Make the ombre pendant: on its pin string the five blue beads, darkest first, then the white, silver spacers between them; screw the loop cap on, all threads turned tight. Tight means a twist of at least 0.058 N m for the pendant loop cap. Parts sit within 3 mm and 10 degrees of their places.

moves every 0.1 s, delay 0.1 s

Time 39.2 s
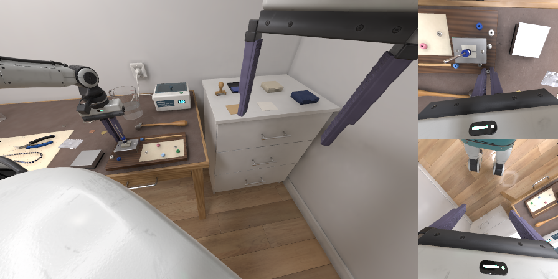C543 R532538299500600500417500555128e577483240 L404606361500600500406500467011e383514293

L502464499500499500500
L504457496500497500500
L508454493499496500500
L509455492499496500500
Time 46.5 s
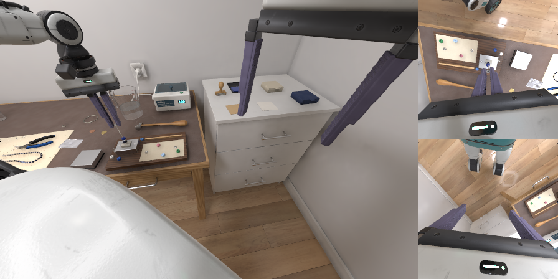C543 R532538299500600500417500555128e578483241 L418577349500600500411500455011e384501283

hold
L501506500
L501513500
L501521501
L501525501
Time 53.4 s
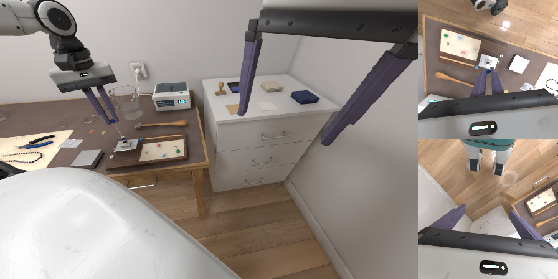C543 R532538299500600500417500555128e577483240 L418572349500600500417500444014e384500282

hold
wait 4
L500501500
L500502500e502497500
L500504500
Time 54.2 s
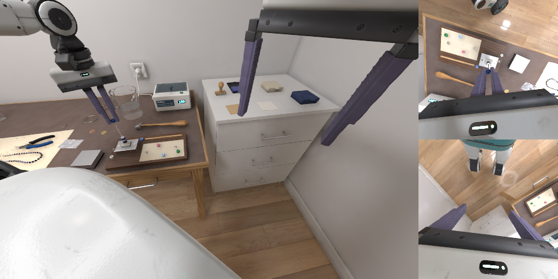C543 R532538299500600500417500555128e577483240 L418572349500600500417500444014e384499282

L500505500
L500505500
L500505500
L500504500
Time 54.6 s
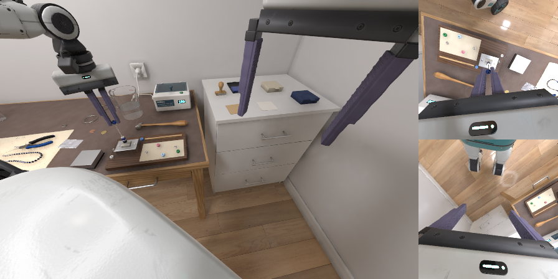C543 R532538299500600500417500555128e577483240 L418574349500600500417500444014e384500282

L500504500
L500504500
hold
hold
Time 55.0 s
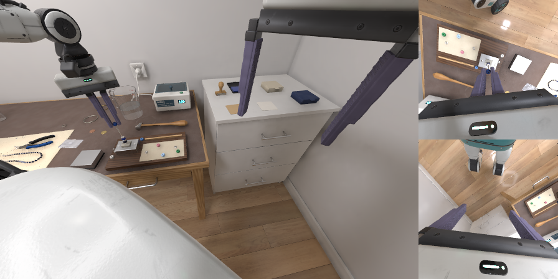C543 R532538299500600500417500555128e577483241 L418576349500600500417500444014e384500282

hold
L501506500
L501512500
L500519500
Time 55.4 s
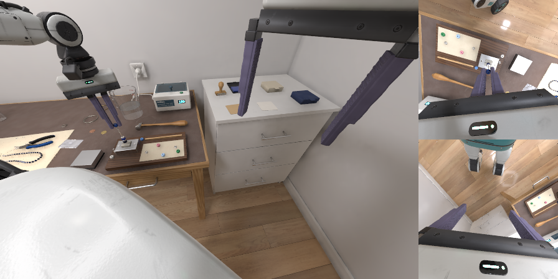C543 R532538299500600500417500555128e577483241 L418579349500600500418500443014e384501283

L500523500
L500522500
L500518500
L500512500
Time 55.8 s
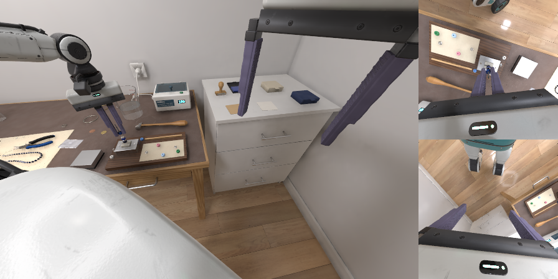C543 R532538299500600500417500555128e577483240 L418588349500600500417500444014e383503284

L500507500500500501510
L500503500500500500507
hold
hold
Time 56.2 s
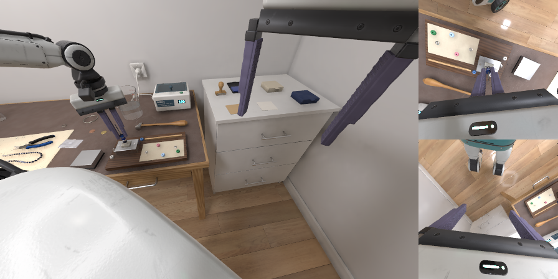C543 R532538299500600500417500555128e577483240 L418590349500600500417500444015e383503285

hold
hold
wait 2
L500494500
L500486500
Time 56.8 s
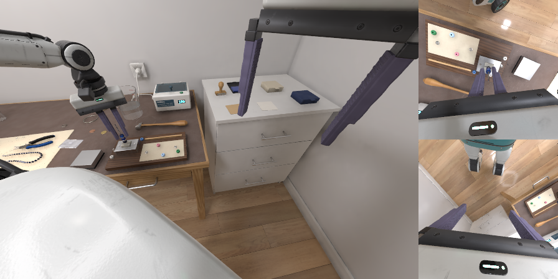C543 R532538299500600500417500555128e577483240 L418589349500600500417500444021e383503285

L500474500
L501466500
L503466501
L508472501
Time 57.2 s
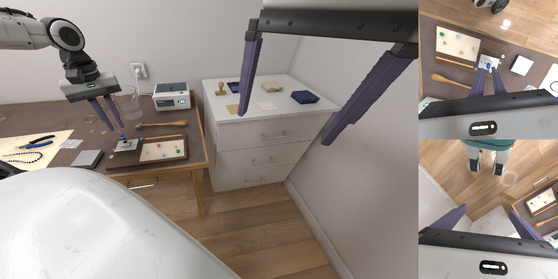C543 R532538299500600500417500555128e577483240 L419577349500600501418501443021e384501283

L521484500
L535497500e509496517
L543512502
L545522502
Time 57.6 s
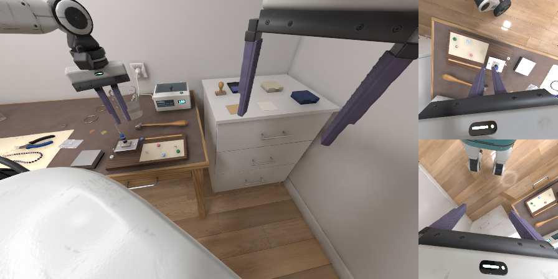C543 R532538299500600500417500555128e577483241 L433573349500600500417500444021e388499290

L544527502
L544529501
L542530501e523498529
L540528501
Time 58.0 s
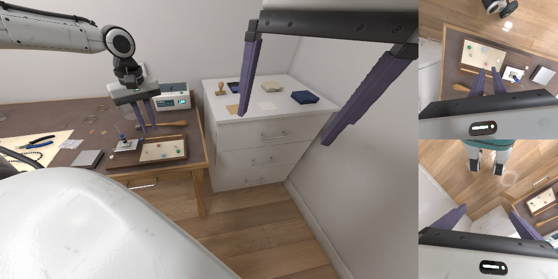C543 R532538299500600500417500555128e577483240 L451586350499600500417499444021e396500303

L535524502
L529521502
L522518502
L515516501
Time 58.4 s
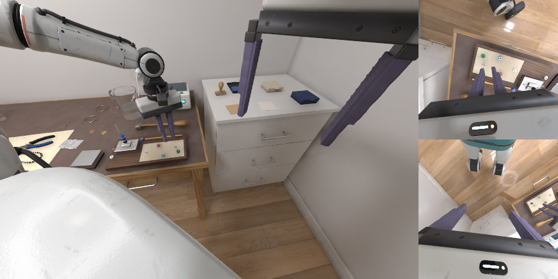C543 R532538299500600500417500555128e577483240 L463595350499600500417499444021e405498311

L507512501
L502508501
hold
L500501500
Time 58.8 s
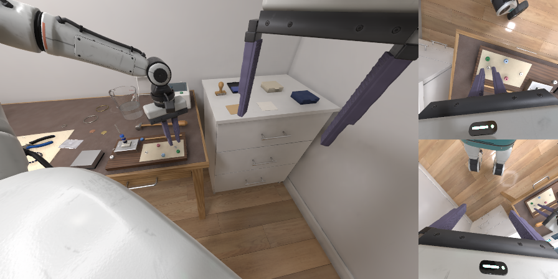C543 R532538299500600500417500555128e577483240 L466599350500600500418500443021e409499314

hold
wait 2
L500506500
L500511500
L500513500
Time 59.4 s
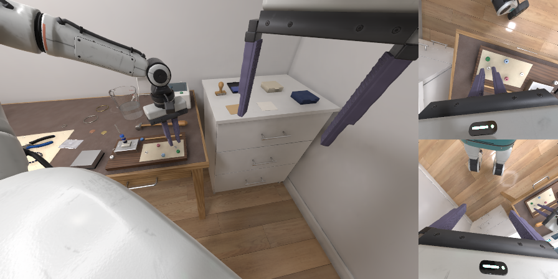C543 R532538299500600500417500555128e578483241 L466601350500600500417500444021e410500315

L500512500
L500509500
L501506500
hold
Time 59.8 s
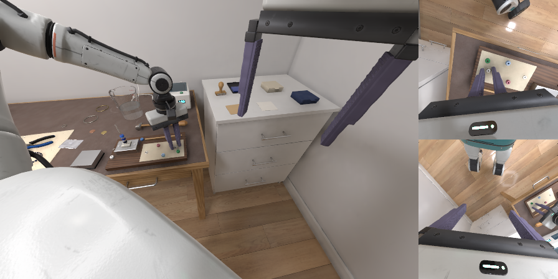C543 R532538299500600500417500555128e578483240 L466606350500600500417500444021e411501317

hold
L500500500500501500486
hold
hold
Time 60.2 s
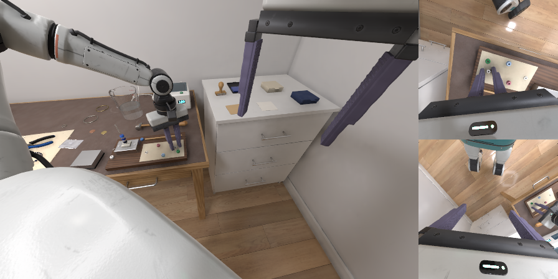C543 R532538299500600500417500555128e578483240 L467606350500600500417500444021e411501317

hold
hold
hold
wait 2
L500493500
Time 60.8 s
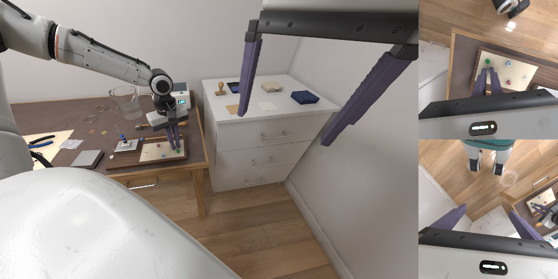C543 R532538299500600500417500555128e578483241 L467606350500600500417500444011e411501317

L499484500500499500500
L494474499500498500500
L487467500500495501500
L473466500500490501500
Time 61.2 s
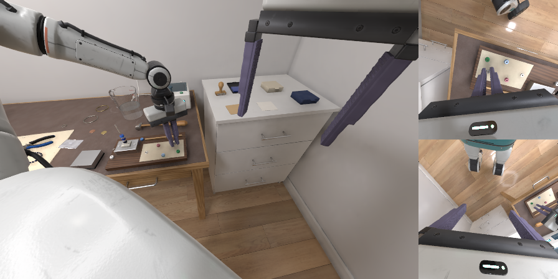C543 R532538299500600500417500555128e577483240 L465598350501600500418501442011e406499312

L461469499500486501500
L455471498499485501500e470502468
L454471499499485501500e477497468
L455470499500484501500e483492468
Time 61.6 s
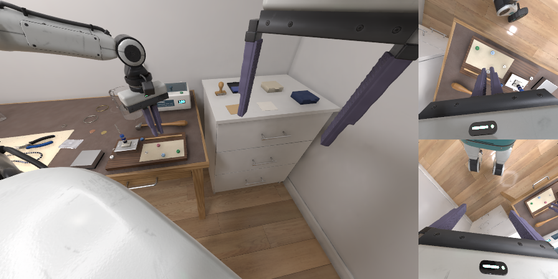C543 R532538299500600500417500555128e578483240 L448584350501600500432501427011e392500298

L455472499500484502500
L456479498499485502500
L459487499499487501500
L466495499500490501500
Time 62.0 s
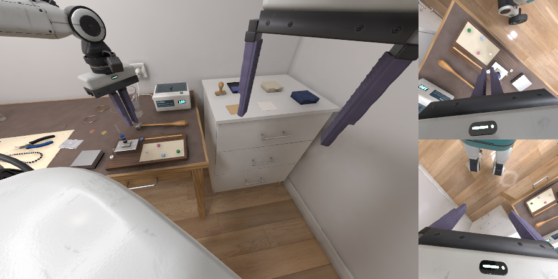C543 R532538299500600500417500555128e578483241 L429573349501600500450501413011e387497286

L473500500500492501500
L482501500500495501500
L489500500500497501500
L495500500
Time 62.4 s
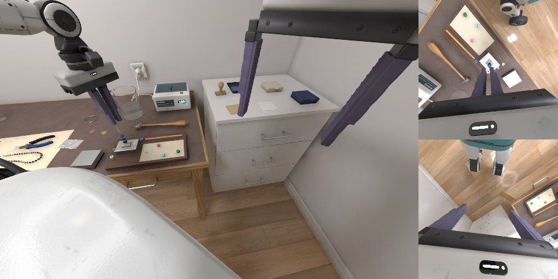C543 R532538299500600500417500555128e578483241 L419573349500600500459500409011e386496282

hold
hold
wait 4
L500501500
L500502500
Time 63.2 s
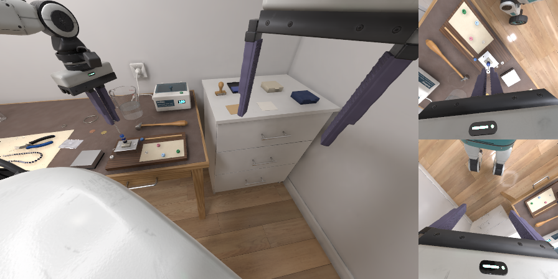C543 R532538299500600500417500555128e577483240 L418573349500600500460500408011e386496282

L500504500
L500504500
L500504500
L500505500
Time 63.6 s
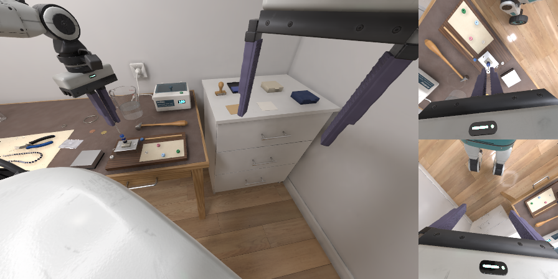C543 R532538299500600500417500555128e577483241 L418574349500600500460500408011e386497282

L500505500
L500505500
L500504500
hold
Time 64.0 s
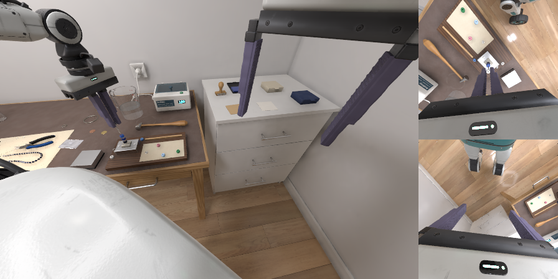C543 R532538299500600500417500555128e577483241 L418576349500600500460500408011e386497282

hold
hold
L501505500
L501510500
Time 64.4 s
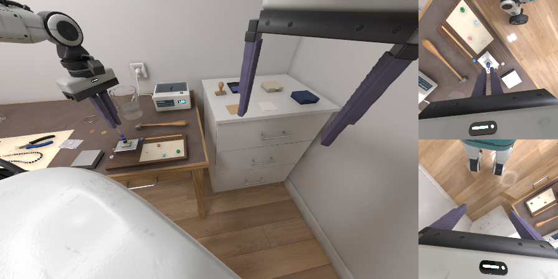C543 R532538299500600500417500555128e578483241 L418577349499600500460500408011e386498282

L500516501
L500519501
L501517500
L501515500
